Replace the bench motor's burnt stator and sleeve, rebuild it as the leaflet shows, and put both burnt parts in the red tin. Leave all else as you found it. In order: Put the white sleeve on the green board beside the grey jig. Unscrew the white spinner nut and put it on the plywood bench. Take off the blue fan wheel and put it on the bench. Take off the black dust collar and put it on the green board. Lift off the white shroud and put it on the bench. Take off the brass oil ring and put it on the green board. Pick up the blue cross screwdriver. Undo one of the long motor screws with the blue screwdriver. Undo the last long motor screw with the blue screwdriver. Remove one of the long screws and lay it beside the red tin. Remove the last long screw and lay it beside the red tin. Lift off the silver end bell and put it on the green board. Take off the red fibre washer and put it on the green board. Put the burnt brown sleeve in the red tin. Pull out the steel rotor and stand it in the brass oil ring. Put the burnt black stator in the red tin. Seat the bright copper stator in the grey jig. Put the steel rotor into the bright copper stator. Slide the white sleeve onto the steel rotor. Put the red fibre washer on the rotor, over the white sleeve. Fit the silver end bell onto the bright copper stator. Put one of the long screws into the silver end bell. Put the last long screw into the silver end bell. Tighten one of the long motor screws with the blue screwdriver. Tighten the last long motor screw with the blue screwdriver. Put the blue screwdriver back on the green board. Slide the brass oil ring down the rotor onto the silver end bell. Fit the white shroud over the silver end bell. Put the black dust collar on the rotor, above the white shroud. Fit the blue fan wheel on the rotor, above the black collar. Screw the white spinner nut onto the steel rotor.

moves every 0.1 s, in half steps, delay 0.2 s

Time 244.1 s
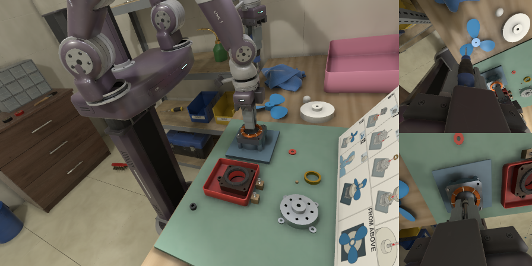C535 R516601388500600500455500411014e484482388 L537562452500600500542500409029e490454466

hold
hold
hold
R499498498500500500510
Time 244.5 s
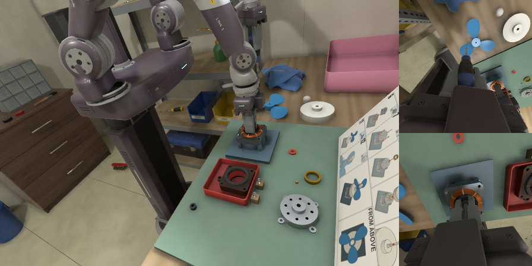C535 R516604388500600500455500411014e485484388 L537562452500600500542500409029e490454466

R499498498500500500507
R498498501
hold
R497480499
R497446499
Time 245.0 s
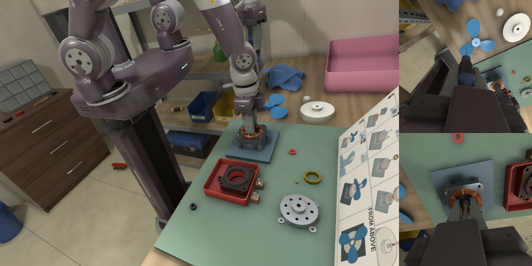C535 R516604388500600500455500411020e485484388 L537562452500600500542500409029e490454466

R498420501
R497412502
R497412499
R497414499
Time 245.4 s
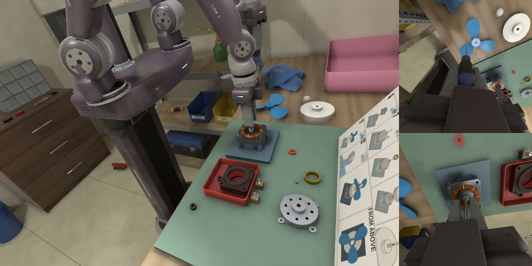C535 R516592388501600500455500411021e478473388 L537562452500600500542500409029e490454466

R511440491501494502514
R532484480499486503500
R547526469498478501500
R550556467500478500500
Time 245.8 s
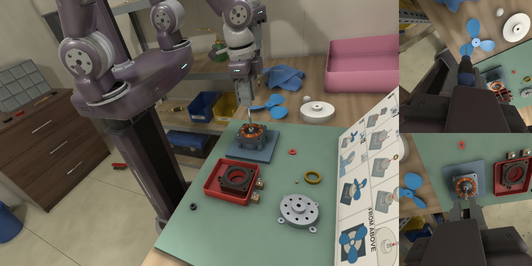C535 R517578387501600500456500410032e473467388 L536562452500600500542500409029e490454466

R550570470500478500500
R548574471499478498500
R545572470499478498500
R545572470499480498500
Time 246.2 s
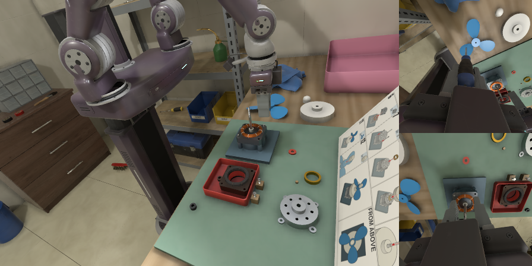C535 R528587381499600500470500405035e483477384 L537562452500600500542500409029e490454466

R545574470501480497500
R543576471501480497500
R532560480498484497500
R515530489
